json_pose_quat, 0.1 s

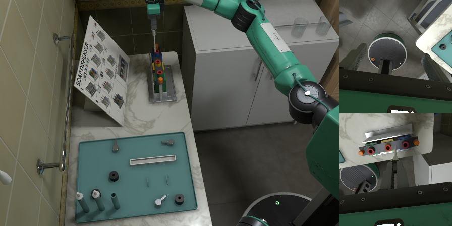R 226 -898 319, 0 0 -100, -47 -88 0, 6. L 578 -17 361, 0 0 -100, 0 -100 0, 110. Base. Camera 793 47 1175, -34 -50 -79, -83 56 0
{"right": {"position": [0.226, -0.898, 0.319], "rotation": [0.002, -0.971, 0.240, 0.000], "gripper": 0.006}, "left": {"position": [0.578, -0.017, 0.361], "rotation": [0.001, -1.000, -0.001, 0.000], "gripper": 0.110}, "base": [0.000, 0.000, 0.000]}

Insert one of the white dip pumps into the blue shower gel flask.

{"right": {"position": [0.204, -0.921, 0.310], "rotation": [-0.004, -0.971, 0.240, 0.003], "gripper": 0.000}, "left": {"position": [0.578, -0.017, 0.360], "rotation": [0.002, -1.000, -0.001, 0.001]}}
